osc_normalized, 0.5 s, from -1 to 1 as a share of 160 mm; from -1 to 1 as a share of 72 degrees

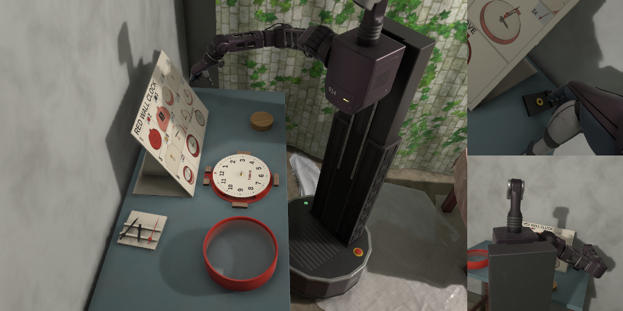R 319 -568 74, 2 5 -100, 87 -49 -1, 61, tips 13 -10 103, 13 89 104, 5 37 62, -8 34 55, -18 32 50. Base. Camera 1041 651 1092, -42 -56 -72, -81 59 1

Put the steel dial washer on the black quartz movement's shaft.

[0.003, -0.040, -0.009, -0.029, 0.011, 0.033, -0.51, 0.000, 0.000, 0.000, 0.000, 0.000, 0.000, 0.000, 0.000, 0.000, 0.000, 0.000, 0.000, 0.000, 0.000, 0.000, 0.000, 0.000, 0.000]
